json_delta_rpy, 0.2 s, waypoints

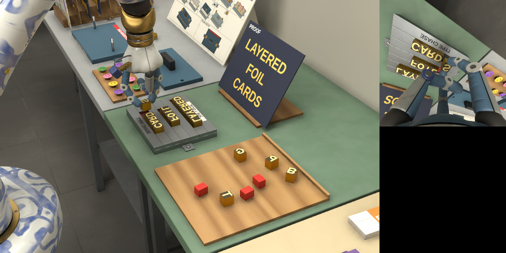R 554 73 58, 0 0 -100, 41 91 0, 29, tips 0 29 103, 17 9 147, -16 10 147. Base. Camera -186 -734 689, 62 56 -54, 65 -76 -4

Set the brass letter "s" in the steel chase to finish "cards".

{"arm": {"position": {"x": 0.1, "y": 0.1, "z": -3.6}, "rotation": {"roll": -0.4, "pitch": -0.2, "yaw": -4.0}, "grip": 0.09, "thumb": {"thumb_x": 0.0, "thumb_y": -0.6, "thumb_z": -0.2}, "index": {"index_x": -11.9, "index_y": -0.9, "index_z": -4.5}, "middle": {"middle_x": 11.8, "middle_y": -1.0, "middle_z": -4.7}}, "base": {"forward": 0.0, "left": -0.6, "turn_left": 0.0}}
